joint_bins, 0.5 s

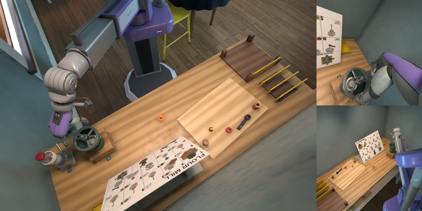R joints 26 104 205 -12 -69 19, 738 -358 268, 0 0 -100, 72 -70 0, 62, tips 15 -6 123, 17 102 119, 6 40 94, -8 32 78, -18 32 70. Torso joints 642. Base. Camera 980 -52 843, -42 4 -91, 25 97 -8

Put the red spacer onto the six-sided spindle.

128 132 130 128 124 128 157 128 134 128 128 123 130 128 127 126 128 128 128 128 128 128 128 128 128 128
